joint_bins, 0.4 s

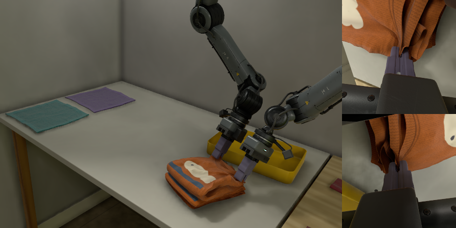R joints -6 12 -105 59 59 -42 -27, 73 -71 59, 53 -2 -85, 85 -3 53, 4. L joints -7 13 -99 60 56 -38 -32, 94 59 57, 53 -2 -85, -85 3 -53, 3. Torso joints 771. Base. Camera 757 597 612, -53 -74 -40, -83 56 6

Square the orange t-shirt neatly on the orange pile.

127 132 129 137 126 125 126 93 129 132 123 136 126 120 129 92 128 128 128 128
